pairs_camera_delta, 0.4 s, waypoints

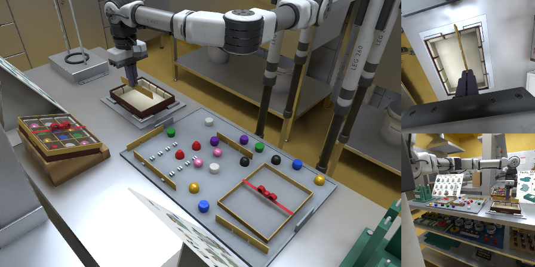R -215 -164 1008, 4 80 60, -71 45 -55, 1. Camera 604, 1 -77 -63

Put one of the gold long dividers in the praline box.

position x=-2 y=+7 z=+11 grip=-1
